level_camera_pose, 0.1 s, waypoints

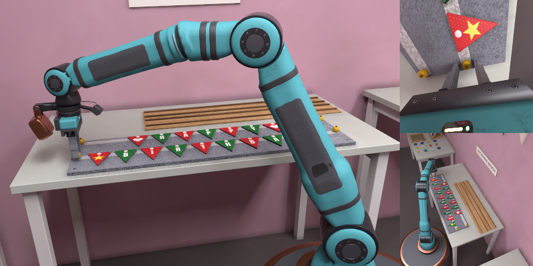R -391 464 1015, 0 100 0, 18 0 -98, 36. Camera 499, -1 38 93, 100 3 0
R402616504500600500518500402036

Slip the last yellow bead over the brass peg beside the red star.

R402605504500600501518501402036
